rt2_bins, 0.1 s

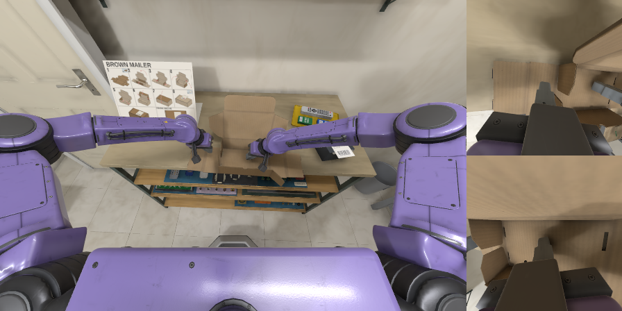R 515 -74 868, 24 42 -88, 7 -91 -42, 0. L 528 107 908, 25 -26 -93, -14 -96 24, 0. Base. Head 0 57. Camera 117 0 1496, 54 0 -84, 0 -100 0

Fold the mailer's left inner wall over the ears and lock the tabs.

0 128 128 128 128 128 128 254 128 128 122 128 128 128 255 128 128 128 128 128
